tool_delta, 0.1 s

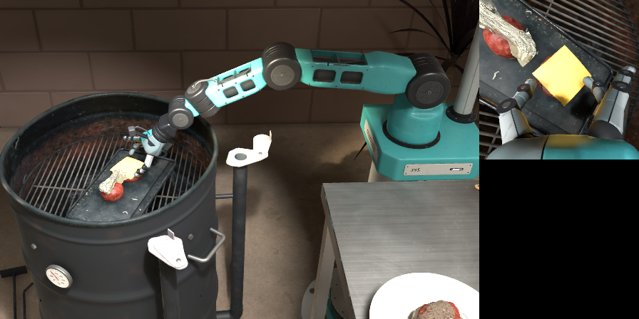R -281 1141 1406, -62 78 -1, -29 -21 93, 69, tips 0 -42 122, 19 83 111, 0 42 123, -19 86 108. Camera 1939, 1 62 78, 100 -2 0

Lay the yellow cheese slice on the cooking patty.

R500500498500500500501t500499500i500503497m500499500r500500500
